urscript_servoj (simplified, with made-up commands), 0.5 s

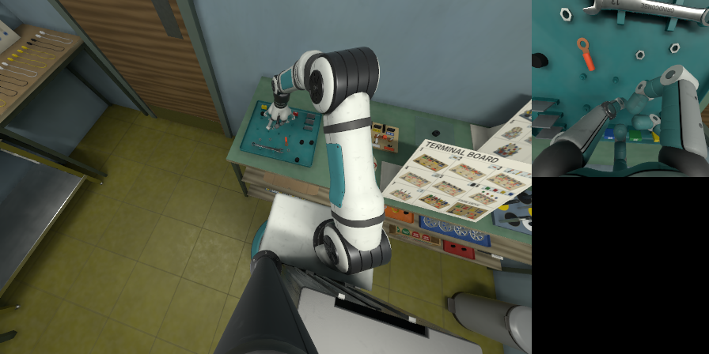R joints -31 48 88 0 44 -13, 575 307 55, 0 0 -100, 73 68 0, 20, tips 0 5 144, 24 -7 110, 14 20 111, -14 19 111, -24 -8 110. Torso joints 698. Base. Camera -4 205 818, 35 10 -93, 28 -96 0
servoj([-0.5358, 0.8377, 1.5369, 0.0020, 0.7634, -0.2202])
rq_move(223)
set_thumb([0.000, 0.005, 0.144])
set_index([0.024, -0.007, 0.110])
set_middle([0.014, 0.020, 0.111])
set_ring([-0.014, 0.019, 0.111])
set_little([-0.024, -0.008, 0.110])
set_torso([0.698])
set_base([0.000, 0.000, 0.0000])

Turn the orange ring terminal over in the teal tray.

servoj([-0.5122, 0.7861, 1.6196, 0.0014, 0.7347, -0.1156])
rq_move(222)
set_thumb([0.000, 0.000, 0.147])
set_index([0.025, -0.008, 0.109])
set_middle([0.015, 0.022, 0.108])
set_ring([-0.016, 0.022, 0.109])
set_little([-0.026, -0.009, 0.108])
set_base([0.000, 0.000, -0.0001])
